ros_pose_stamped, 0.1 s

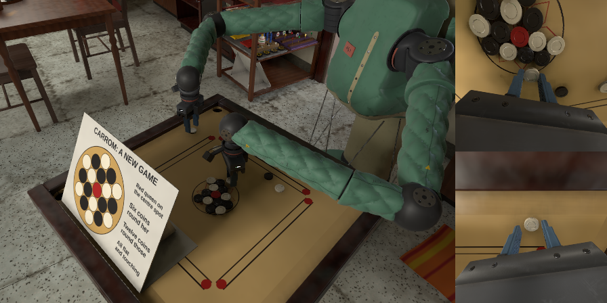R 795 -95 28, 0 0 -100, -81 -59 0, 42. L 763 225 29, 1 0 -100, -12 -99 0, 30. Base. Camera 1083 917 819, -30 -69 -66, -92 38 2
right_pose: {position: {x: 0.7953, y: -0.0946, z: 0.0279}, orientation: {x: -0.891, y: 0.453, z: 0.002, w: 0.000}}
right_gripper: {position: 0.0416}
left_pose: {position: {x: 0.7630, y: 0.2246, z: 0.0286}, orientation: {x: -0.998, y: 0.063, z: -0.002, w: 0.001}}
left_gripper: {position: 0.0296}
base: {forward: 0.0000, left: 0.0000, turn_left: 0.000}

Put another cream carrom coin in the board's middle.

right_pose: {position: {x: 0.7954, y: -0.0956, z: 0.0267}, orientation: {x: -0.892, y: 0.451, z: 0.000, w: 0.001}}
right_gripper: {position: 0.0411}
left_pose: {position: {x: 0.7625, y: 0.2253, z: 0.0278}, orientation: {x: -0.998, y: 0.063, z: -0.002, w: 0.001}}
left_gripper: {position: 0.0227}
base: {forward: 0.0000, left: -0.0001, turn_left: -0.001}
